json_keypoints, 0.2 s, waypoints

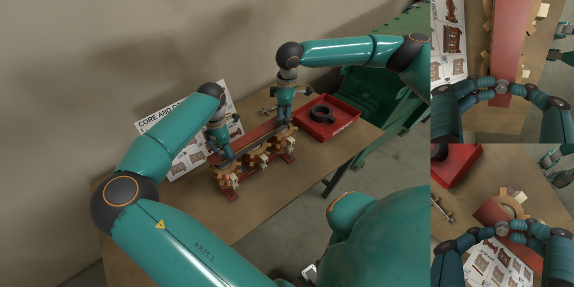R 513 -139 225, 0 -1 -100, -76 65 -1, 22, tips 0 -20 130, 12 19 131, -12 19 130. L 512 122 225, 0 2 -100, -100 -7 0, 22, tips 0 20 130, 12 -19 130, -12 -19 131. Base. Camera 153 271 755, 60 -22 -77, -52 -84 -16
{"right": {"points": [512.9, -137.6, 344.7, 528.7, -152.6, 224.9, 496.5, -125.3, 224.6], "thumb": [0.0, -20.3, 129.7], "index": [11.5, 19.1, 130.9], "middle": [-11.5, 18.8, 130.3]}, "left": {"points": [512.5, 120.4, 344.8, 491.4, 120.9, 224.9, 533.4, 123.8, 224.9], "thumb": [0.0, 20.3, 129.6], "index": [11.5, -18.8, 130.2], "middle": [-11.5, -19.0, 130.5]}, "base": [0.0, 0.0, 0.000]}

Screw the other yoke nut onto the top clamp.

{"right": {"points": [511.8, -136.6, 345.5, 533.0, -143.6, 225.7, 491.8, -134.3, 225.3], "thumb": [0.0, -20.2, 129.7], "index": [11.5, 19.2, 130.8], "middle": [-11.5, 18.9, 130.2]}, "left": {"points": [512.6, 119.5, 345.8, 494.5, 111.3, 225.6, 530.3, 133.6, 226.1], "thumb": [0.0, 20.5, 129.8], "index": [11.5, -19.4, 130.1], "middle": [-11.5, -18.6, 130.8]}, "base": [0.1, 0.0, 0.000]}
